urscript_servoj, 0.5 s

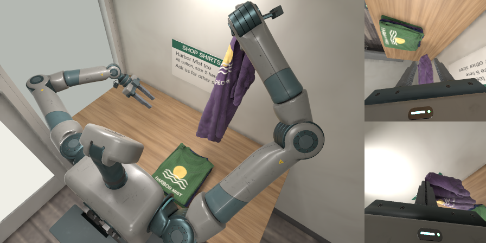R joints 127 24 -70 83 -104 90 -67, 692 -84 920, 82 18 -54, -39 -52 -76, 3. L joints 96 78 -95 116 -62 52 -34, 552 308 429, 27 -65 -71, 90 44 -6, 60. Torso joints 936. Base. Camera -66 -299 1319, 53 33 -78, 57 -82 4
servoj([2.2210, 0.4162, -1.2244, 1.4422, -1.8090, 1.5771, -1.1728]) # right
rq_move(249) # right
servoj([1.6699, 1.3679, -1.6505, 2.0187, -1.0870, 0.9145, -0.5975]) # left
rq_move(135) # left
set_torso([0.936])
set_base([0.000, 0.000, 0.0000])

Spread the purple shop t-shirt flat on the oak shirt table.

servoj([2.2314, 0.1623, -1.2588, 1.2619, -1.8201, 1.5075, -1.3603]) # right
rq_move(255) # right
servoj([1.6702, 1.3678, -1.6504, 2.0197, -1.0871, 0.9141, -0.5968]) # left
